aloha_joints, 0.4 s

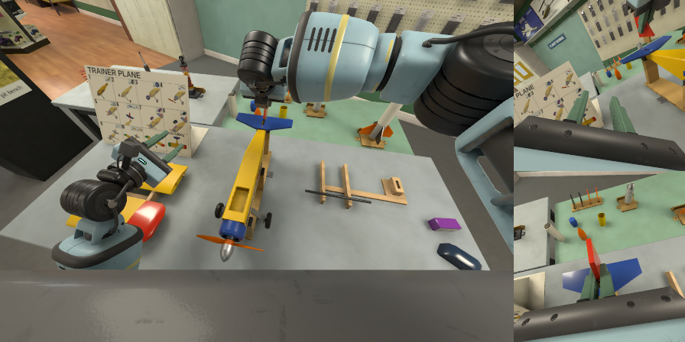R joints 127 8 -102 76 -116 77 86, 667 -31 233, 63 -14 -77, -22 -98 0, 5. L joints 27 8 5 136 -151 61 -52, 519 231 205, 93 -31 -18, -35 -68 -65, 39. Torso joints 425. Base. Head 0 53. Camera 178 0 526, 60 0 -80, 0 -100 0
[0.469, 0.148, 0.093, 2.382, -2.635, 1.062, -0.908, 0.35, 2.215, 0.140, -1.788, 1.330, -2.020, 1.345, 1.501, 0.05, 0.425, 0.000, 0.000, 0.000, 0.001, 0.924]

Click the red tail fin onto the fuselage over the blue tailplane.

[0.475, 0.149, 0.094, 2.385, -2.634, 1.067, -0.905, 0.35, 2.207, 0.110, -1.799, 1.297, -2.026, 1.331, 1.507, 0.00, 0.424, 0.000, 0.000, 0.000, 0.001, 0.924]
